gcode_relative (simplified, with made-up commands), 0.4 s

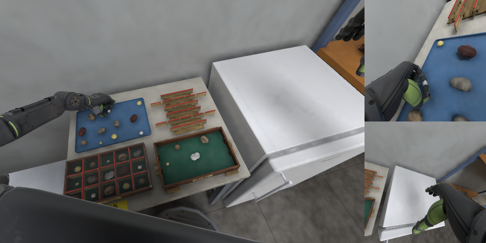R 471 -259 443, 0 0 -100, 100 0 0, 96, tips 15 -12 123, 21 106 124, 4 106 125, -13 107 122, -28 104 102. L 506 449 -1, 3 -1 -100, -98 20 -3, 2, tips 18 -34 106, 19 -58 108, 7 -44 69, -10 -40 61, -21 -39 55. Base. Head 12 56. Camera 92 15 658, 54 11 -83, 20 -98 0

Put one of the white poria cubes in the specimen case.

T1 G91 G1 X0.2 Y0.4 Z0.0
T2 G91 G1 X0.1 Y-2.0 Z21.7 A0.0 B-0.1 C0.2 S0.0
T2 M100 (thumb) -0.4 1.5 0.1
T2 M100 (index) -1.0 -0.5 0.1
T2 M100 (middle) 0.0 -1.1 -1.9
T2 M100 (ring) 0.1 -0.4 -1.3
T2 M100 (little) -0.5 -0.4 -1.3
